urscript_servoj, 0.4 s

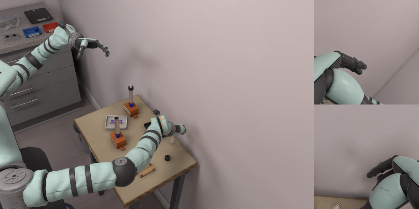R joints 92 44 -87 62 79 -50 100, 732 -157 933, 18 38 -91, 91 -42 0, 55, tips 13 -8 104, 13 83 105, 5 36 62. L joints 70 59 -16 108 -83 51 -118, 470 74 1316, -31 -95 -5, -95 31 -3, 81, tips 13 10 103, 18 -89 104, 3 -89 105. Torso joints 222. Base. Camera 173 -765 1905, 42 58 -70, 84 -55 5
servoj([1.6005, 0.7646, -1.5190, 1.0882, 1.3783, -0.8749, 1.7540]) # right
rq_move(82) # right
set_thumb([0.013, -0.008, 0.104]) # right
set_index([0.013, 0.083, 0.105]) # right
set_middle([0.005, 0.036, 0.062]) # right
servoj([1.2183, 1.0357, -0.2822, 1.8850, -1.4470, 0.8984, -2.0666]) # left
rq_move(0) # left
set_thumb([0.013, 0.010, 0.103]) # left
set_index([0.018, -0.089, 0.104]) # left
set_middle([0.003, -0.089, 0.105]) # left
set_torso([0.222])
set_base([0.000, 0.000, 0.0000])

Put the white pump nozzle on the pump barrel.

servoj([1.5812, 0.7268, -1.5198, 1.0469, 1.3549, -0.8546, 1.7544]) # right
rq_move(175) # right
set_thumb([0.013, 0.012, 0.105]) # right
set_index([0.013, 0.060, 0.105]) # right
set_middle([0.005, 0.037, 0.063]) # right
set_base([0.000, 0.000, -0.0001])
